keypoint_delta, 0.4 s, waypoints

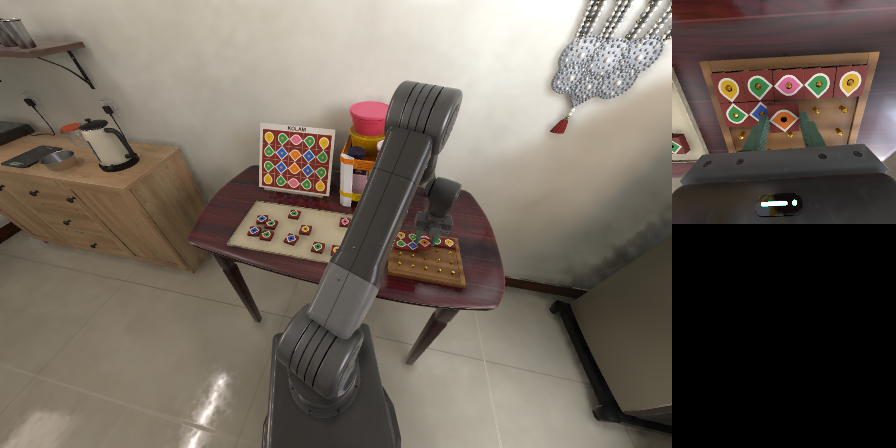R 323 667 569, -1 100 1, 98 1 -18, 43. Base. Camera 733, 0 71 70, 100 0 0

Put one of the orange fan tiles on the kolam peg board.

R509503496509500501494499499 B500500500
